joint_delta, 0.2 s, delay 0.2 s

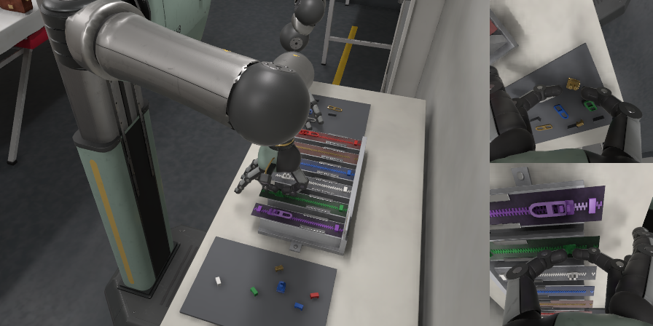R joints 92 24 -115 125 -69 -14 8, 371 -93 54, 4 0 -100, -100 0 -4, 6, tips 0 -15 129, 23 91 137, 0 9 131, -23 91 137. L joints 86 61 -119 136 -66 -25 127, 310 263 24, 2 -2 -100, -84 54 -3, 25, tips 0 23 128, 23 -102 129, 0 -20 131, -23 -102 129. Torso joints 805. Base. Camera 511 -760 761, -23 70 -67, 95 31 0

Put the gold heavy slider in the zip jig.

R500500500500500500500494t500502499i500500500m500497499r500500500 L492499498493508494496487t500494501i500500500m500508500r500500500 B500500500
